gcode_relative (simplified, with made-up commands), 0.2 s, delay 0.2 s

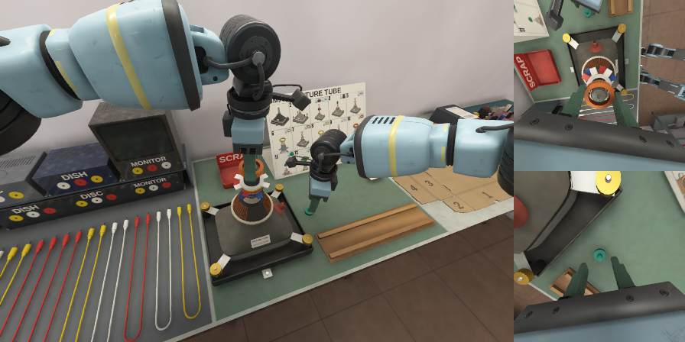R 569 -175 58, -1 0 -100, 98 -20 -1, 43. L 497 8 280, 0 0 -100, -100 7 0, 49. Base. Head 0 44. Camera 195 -1 557, 72 0 -70, -1 -100 0

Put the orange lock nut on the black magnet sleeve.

T2 G91 G1 X0.0 Y0.1 Z-8.7 A0.0 B0.0 C0.0 S37.5
